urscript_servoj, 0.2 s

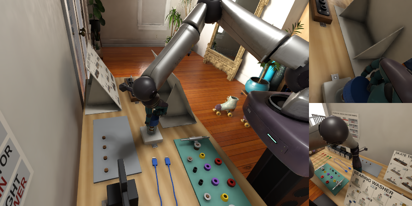R joints 47 70 51 101 94 -85 -16, 450 -177 104, 0 0 -100, -48 -88 0, 44, tips 15 6 120, 15 87 122, 7 43 74, -10 40 65, -21 39 59. Torso joints 803. Base. Camera 497 379 562, -7 -83 -56, -100 3 8
servoj([0.8284, 1.2292, 0.8964, 1.7541, 1.6403, -1.4912, -0.2859])
rq_move(137)
set_thumb([0.015, 0.006, 0.120])
set_index([0.015, 0.087, 0.122])
set_middle([0.007, 0.043, 0.074])
set_ring([-0.010, 0.040, 0.065])
set_little([-0.021, 0.039, 0.059])
set_torso([0.803])
set_base([0.000, 0.000, 0.0000])

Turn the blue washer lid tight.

servoj([0.8973, 1.1426, 0.8467, 1.9944, 1.2662, -1.2684, -0.5777])
rq_move(138)
set_thumb([0.015, 0.007, 0.121])
set_ring([-0.010, 0.041, 0.066])
